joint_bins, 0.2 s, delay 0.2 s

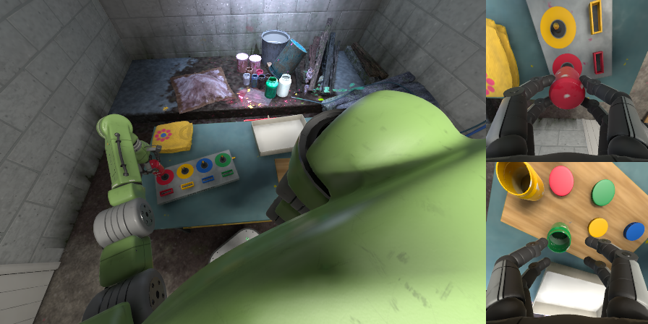R joints 80 -2 65 41 52 -136 -116, 165 -644 132, 0 6 -100, 5 100 6, 57, tips 18 -37 146, 18 36 146, -18 36 146, -18 -36 146. L joints -13 21 51 28 44 -125 25, 607 74 157, 0 0 -100, -85 53 0, 34, tips 19 25 146, 18 -25 146, -18 -25 146, -18 25 146. Torso joints 794. Base. Head -37 60. Camera 85 -42 803, 39 -30 -87, -60 -80 0

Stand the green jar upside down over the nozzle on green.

128 128 128 128 128 128 128 115 128 128 128 128 128 128 128 128 128 128 128 128 128 128 128 128 128 128 128 39 128 128 128 128 128 128 128 128 128 128 128 128 128 128 128 128 128 128
